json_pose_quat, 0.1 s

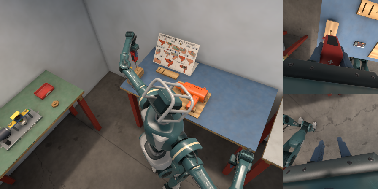R 302 -389 157, 0 0 -100, 52 -85 0, 38. L 163 767 276, 0 -1 -100, 50 -87 1, 42. Base. Camera -237 -529 1471, 18 58 -80, 89 -44 -12
{"right": {"position": [0.302, -0.389, 0.157], "rotation": [0.002, -0.962, -0.272, 0.001], "gripper": 0.038}, "left": {"position": [0.163, 0.767, 0.276], "rotation": [0.004, 0.967, 0.256, -0.002], "gripper": 0.042}, "base": [0.000, 0.000, 0.000]}

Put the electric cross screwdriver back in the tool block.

{"left": {"position": [0.164, 0.766, 0.270], "rotation": [0.003, 0.965, 0.263, -0.003], "gripper": 0.032}}
